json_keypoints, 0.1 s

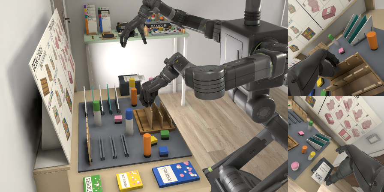R 473 -312 280, 0 0 -100, 98 18 0, 96, tips 15 -12 123, 24 105 124, 6 106 125, -10 40 66, -21 39 60. L 472 17 99, 13 0 -99, -99 0 -13, 0, tips 15 -40 124, 24 -53 125, 7 -54 125, -10 -43 56, -22 -41 51. Base. Camera 693 1106 676, -16 -88 -44, -98 19 -2
{"right": {"points": [472.9, -312.5, 400.1, 415.5, -322.7, 280.2, 529.6, -302.1, 279.9], "thumb": [15.1, -12.3, 123.0], "index": [24.0, 105.4, 124.4], "middle": [5.9, 106.3, 125.3], "ring": [-10.0, 39.8, 66.3], "little": [-21.1, 38.8, 59.9]}, "left": {"points": [456.6, 16.9, 218.1, 462.2, 16.8, 97.9, 482.1, 16.9, 100.4], "thumb": [14.6, -40.5, 124.4], "index": [24.3, -53.1, 124.8], "middle": [6.7, -54.0, 125.1], "ring": [-10.2, -42.9, 56.1], "little": [-21.8, -41.5, 51.3]}, "base": [0.0, 0.0, 0.000]}

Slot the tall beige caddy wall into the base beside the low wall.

{"right": {"points": [473.5, -312.3, 400.0, 416.0, -322.6, 280.3, 530.2, -302.0, 279.8], "thumb": [14.9, -12.0, 123.1], "index": [24.1, 105.4, 124.3], "middle": [6.0, 106.3, 125.3], "ring": [-10.1, 39.8, 66.5], "little": [-20.5, 38.4, 60.3]}, "left": {"points": [456.7, 17.0, 210.1, 461.2, 17.6, 89.8, 481.0, 17.7, 92.2], "thumb": [16.9, -58.5, 117.1], "index": [21.7, -43.6, 120.9], "middle": [5.8, -46.1, 121.3], "ring": [-10.6, -42.4, 55.6], "little": [-21.3, -41.0, 51.7]}, "base": [0.0, -0.1, 0.000]}
